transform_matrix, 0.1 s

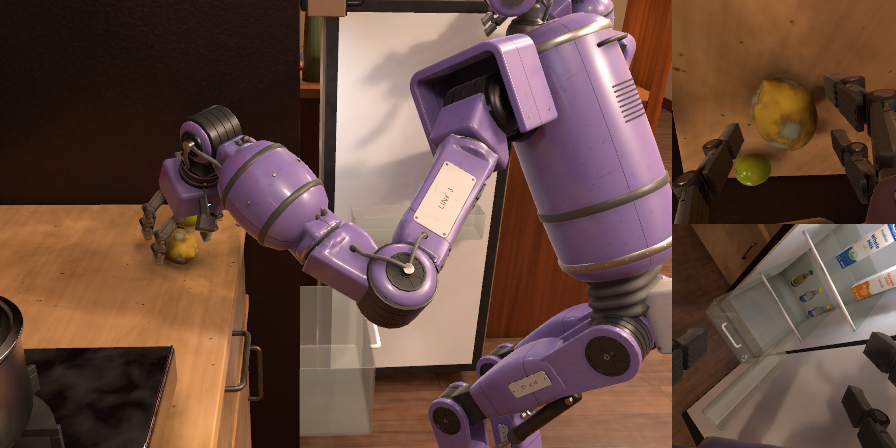R 303 -284 968, 43 60 -68, 88 -9 47, 128. L 417 568 737, 51 -9 -86, 24 97 4, 83. Camera -444 1167 1239, 59 -69 -42, -75 -66 2
right matrix: -0.220 0.876 0.429 0.303 0.797 -0.092 0.597 -0.284 0.563 0.473 -0.678 0.968; gripper: 0.128
left matrix: -0.830 0.235 0.505 0.417 0.223 0.971 -0.086 0.568 -0.511 0.042 -0.859 0.737; gripper: 0.083

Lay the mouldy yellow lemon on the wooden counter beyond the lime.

right matrix: -0.220 0.876 0.429 0.303 0.797 -0.092 0.597 -0.284 0.563 0.474 -0.677 0.968
left matrix: -0.830 0.235 0.505 0.409 0.223 0.971 -0.085 0.570 -0.511 0.042 -0.859 0.765
